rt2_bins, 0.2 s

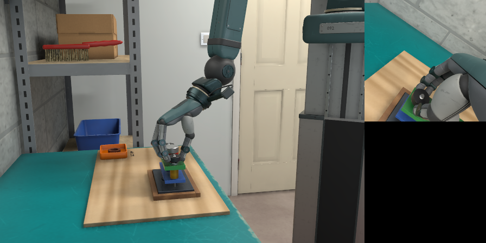R 539 -300 99, 21 9 -97, 65 -76 7, 20, tips 10 29 124, 23 64 126, 6 64 124. Base. Camera 1235 104 350, -86 -47 -21, -48 88 -1

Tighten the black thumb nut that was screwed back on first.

0 128 128 129 122 133 138 242 126 121 134 129 132 131 128 131 130 128 128 128
